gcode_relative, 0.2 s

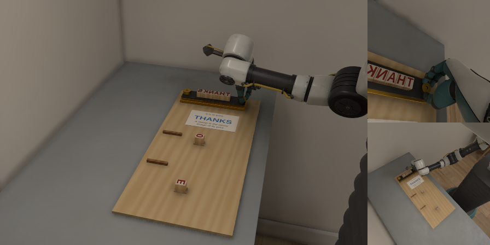R 428 -546 44, 0 1 -100, -26 -96 -1, 14, tips 9 32 123, 25 61 125, 5 61 124, -10 43 56, -22 41 51. Base. Camera 335 596 654, 20 -82 -53, -97 -25 1

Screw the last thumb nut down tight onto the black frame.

G91 G1 X0.0 Y0.0 Z0.0 A0.0 B0.0 C0.0 S0.0
M100 (thumb) -11.2 -17.1 7.8
M100 (index) 2.2 8.5 3.2
M100 (middle) -0.1 6.1 3.1
